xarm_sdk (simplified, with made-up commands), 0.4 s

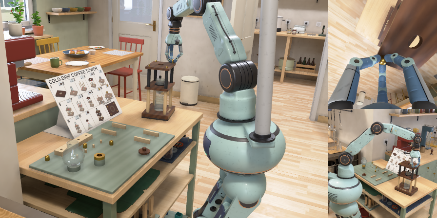R 246 -541 306, 0 0 -100, 95 -30 0, 11, tips 0 -12 145, 12 7 145, -12 7 145. Base. Camera 262 1290 657, 1 -94 -33, -100 -3 4
arm.set_servo_cartesian([246.3, -540.6, 305.9, -179.9, 0.2, 72.5])
arm.set_gripper_position(64)
arm.move_thumb(0.0, -12.4, 145.0)
arm.move_index(11.8, 6.9, 145.2)
arm.move_middle(-12.0, 6.9, 145.0)
base.move(0.0, 0.0, 0.0)

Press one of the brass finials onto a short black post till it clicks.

arm.set_servo_cartesian([246.3, -540.7, 310.7, -179.6, -0.1, 72.5])
arm.set_gripper_position(114)
arm.move_thumb(0.0, 11.6, 129.9)
arm.move_index(-18.3, -10.9, 120.4)
arm.move_middle(17.9, -9.9, 121.1)
base.move(0.0, -0.1, 0.0)
